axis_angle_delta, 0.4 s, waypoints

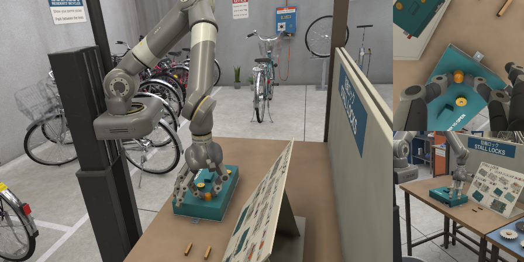R 378 -259 81, 0 1 -100, -95 -30 0, 17, tips 0 -21 176, 30 97 175, 0 19 179, -30 96 175. Base. Camera 490 -1008 599, -15 91 -38, 99 12 -10

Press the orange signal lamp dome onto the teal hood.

position: 0.0 0.0 0.0; rotation: -1.00 0.01 -0.06 0.5; gripper: 2.3; thumb: 0.0 -0.5 0.0; index: 0.0 -0.5 0.2; middle: 0.0 0.4 0.0; ring: 0.0 -0.4 0.2
base: 0.0 0.0 0.0
